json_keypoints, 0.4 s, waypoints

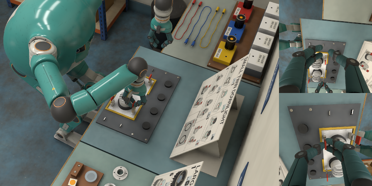R 498 -200 74, -6 -1 -100, -100 -1 6, 0, tips 0 -8 144, 12 7 146, -12 7 146. L 486 83 151, 0 0 -100, 100 4 0, 14, tips 0 16 145, 12 -15 147, -12 -14 147. Base. Camera 878 -997 1347, -24 54 -81, 90 43 2
{"right": {"points": [505.2, -198.7, 194.2, 508.2, -199.5, 73.8, 488.3, -199.8, 75.0], "thumb": [0.0, -8.4, 144.3], "index": [11.5, 7.5, 146.0], "middle": [-11.5, 7.2, 145.8]}, "left": {"points": [486.4, 82.7, 271.0, 502.6, 83.7, 150.9, 469.0, 82.3, 151.1], "thumb": [0.0, 15.9, 145.4], "index": [11.5, -15.1, 146.6], "middle": [-11.5, -14.5, 146.5]}, "base": [0.0, 0.0, 0.000]}

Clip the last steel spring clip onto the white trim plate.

{"right": {"points": [505.3, -198.9, 188.3, 508.4, -199.8, 67.9, 488.2, -200.0, 69.1], "thumb": [0.0, 16.6, 129.2], "index": [11.5, -13.1, 135.6], "middle": [-11.5, -12.8, 134.9]}, "left": {"points": [486.5, 82.6, 271.0, 502.7, 83.6, 151.0, 469.1, 82.2, 151.1], "thumb": [0.0, 15.3, 145.7], "index": [11.5, -15.2, 146.6], "middle": [-11.5, -14.0, 146.8]}, "base": [-0.1, 0.1, 0.000]}
